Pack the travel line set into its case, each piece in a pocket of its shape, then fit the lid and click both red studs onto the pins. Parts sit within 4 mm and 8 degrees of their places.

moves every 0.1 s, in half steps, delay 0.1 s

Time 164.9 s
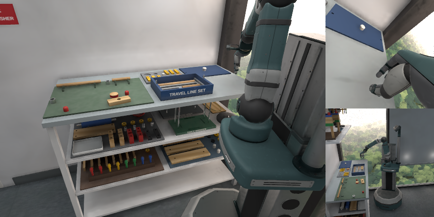C530 R598588519500600500520500598011t515528624i515566626m506543574e581497413

B544502562
B544502565
B542502562
B537501555
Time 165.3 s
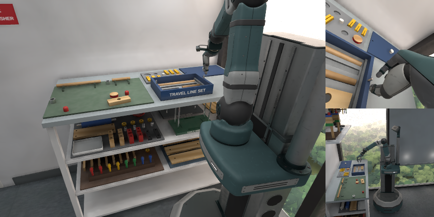C530 R554588516501600500500500600011t515528624i515566626m506543574e560497409

R500500500 B531500546
B522500534
R502500501 B513500521
B505499508
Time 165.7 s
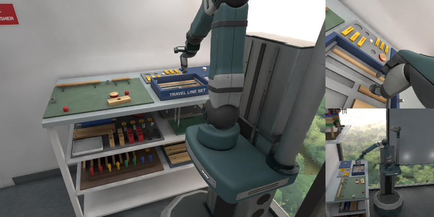C530 R527588510501600500487500599011t515528624i515566626m506543574e545497403

R502500501 B505499502
B511499501
B519499502
B526499501
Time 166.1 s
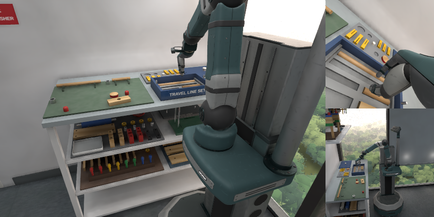C530 R523588509500600500487500599011t515528624i515566626m506543574e541497402

B533499501
B540499500
B546499501
B551500501
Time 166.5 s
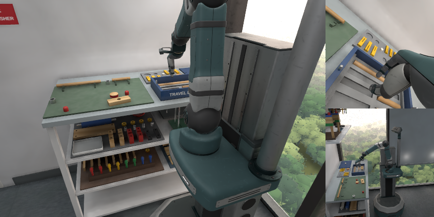C530 R509588504500600500487500599011t515528624i515566626m506543574e528497398

B555500502
B560500500
B564499500
B567500500
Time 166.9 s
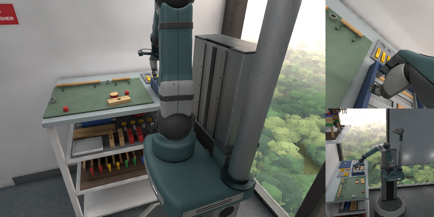C530 R485588496501600500487500599011t515528624i515566626m506543574e505497390

B569500502
B570500501
B571500500
B572500501
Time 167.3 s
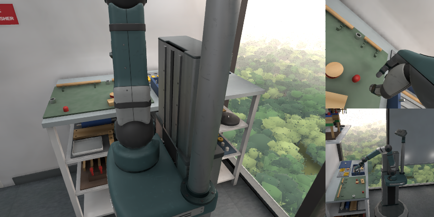C530 R456588486501600500487500599011t515528624i515566626m506543574e477497380

B571500501
B570500501
B568500501
B565500500
